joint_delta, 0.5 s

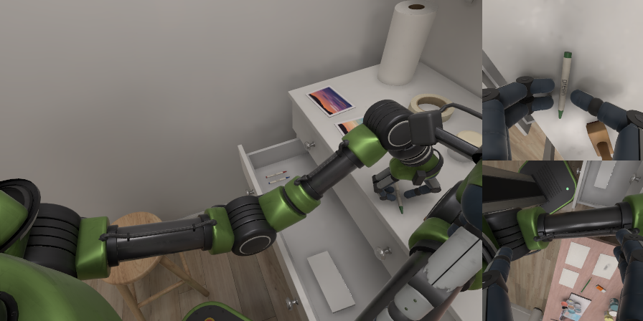R joints 23 78 119 -3 108 2, 255 -289 1091, -23 11 -97, 86 -44 -25, 126, tips 0 -75 146, 12 74 147, -12 74 147. L joints -44 60 67 18 -90 157, 568 -293 785, 0 0 -100, 30 -95 0, 18, tips 0 18 129, 12 -17 130, -12 -17 130. Torso joints 249. Camera 117 -207 1361, 53 42 -74, 48 -87 -15

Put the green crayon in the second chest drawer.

L500498498500504499493t500496501i500505501m500505501
